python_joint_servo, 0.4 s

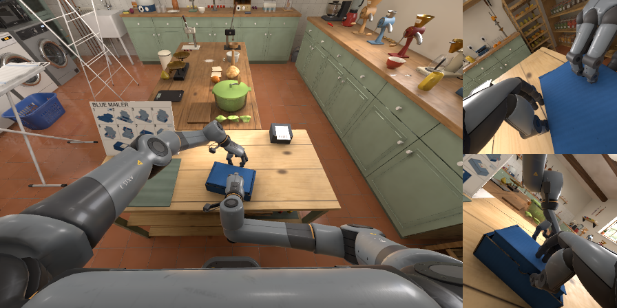R joints 20 30 -79 107 -31 -85 97, 439 -10 870, 31 -5 -95, 94 -12 32, 34, tips 17 24 123, 26 74 124, 6 74 124, -13 40 63. L joints 72 13 -124 30 -3 56 80, 579 -30 843, -14 1 -99, 9 100 -1, 32, tips 17 -23 124, 26 -71 125, 6 -71 124, -13 -40 66. Torso joints 753. Head -1 52. Camera 126 -1 1501, 62 -1 -78, -1 -100 0
right.servo_j([0.355, 0.515, -1.382, 1.865, -0.540, -1.483, 1.685])
right.gripper.move(0.034)
right.move_thumb(0.017, 0.024, 0.123)
right.move_index(0.026, 0.074, 0.124)
right.move_middle(0.006, 0.074, 0.124)
right.move_ring(-0.013, 0.040, 0.063)
left.servo_j([1.265, 0.227, -2.169, 0.518, -0.055, 0.978, 1.402])
left.gripper.move(0.032)
left.move_thumb(0.017, -0.023, 0.124)
left.move_index(0.026, -0.071, 0.125)
left.move_middle(0.006, -0.071, 0.124)
left.move_ring(-0.013, -0.040, 0.066)
torso.move(0.753)
head.move(-0.009, 0.901)

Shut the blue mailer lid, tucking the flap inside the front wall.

right.servo_j([0.341, 0.505, -1.378, 1.835, -0.511, -1.457, 1.686])
right.gripper.move(0.040)
right.move_thumb(0.017, 0.019, 0.124)
right.move_index(0.026, 0.075, 0.125)
right.move_middle(0.006, 0.075, 0.125)
right.move_ring(-0.013, 0.040, 0.067)
left.servo_j([1.264, 0.225, -2.169, 0.515, -0.054, 0.979, 1.402])
left.gripper.move(0.031)
left.move_index(0.026, -0.070, 0.125)
